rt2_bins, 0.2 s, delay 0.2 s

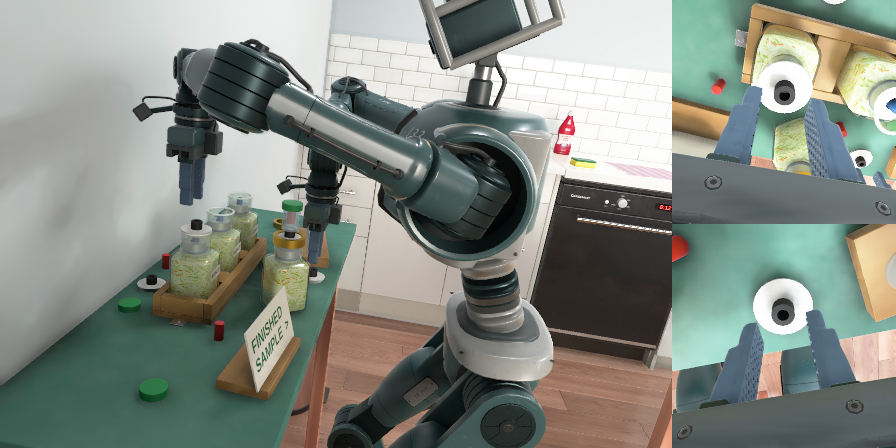R 287 -145 58, 0 0 -100, -1 -100 0, 34. L 483 65 214, 1 0 -100, 0 -100 0, 33. Base. Camera 145 936 485, 9 -95 -31, -98 -13 11

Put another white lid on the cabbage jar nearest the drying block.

0 128 128 124 128 128 128 177 128 128 128 128 128 128 178 128 128 128
